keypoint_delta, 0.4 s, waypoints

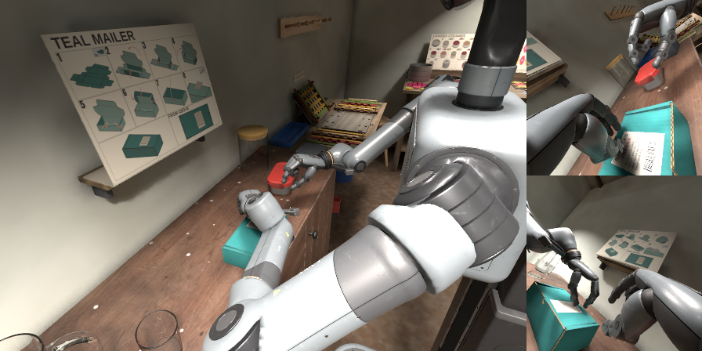R 67 493 815, -68 66 -32, -66 -74 -14, 16, tips 16 24 123, 26 69 125, 6 44 74, -13 40 67. L -52 545 717, -15 92 35, 25 38 -89, 13, tips 17 -33 123, 25 -63 124, 6 -63 124, -14 -64 121. Base. Camera 626, -2 49 87, 100 4 0

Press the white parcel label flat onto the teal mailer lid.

R499500502503504500497498499t500500500i500500500m500500499r500500500 L498471474503503493498497507t500506501i500498500m500498500r500498500 B500500500
